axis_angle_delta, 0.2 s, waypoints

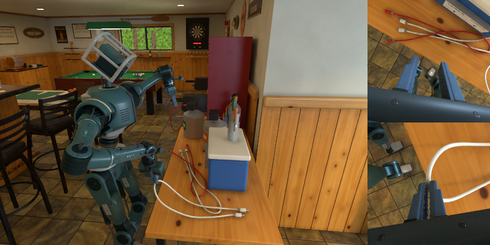R 316 -221 952, 5 28 -96, 99 -15 1, 6. L 345 201 1221, 23 9 -97, 34 -94 0, 33. Base. Camera 591 -1111 1605, -14 92 -36, 99 14 -1

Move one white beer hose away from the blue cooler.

right position: -1.1 0.2 -3.9; rotation: -0.80 -0.45 -0.38 0.1; gripper: 0.0
left position: 0.0 0.0 0.0
base: 0.0 0.0 0.0
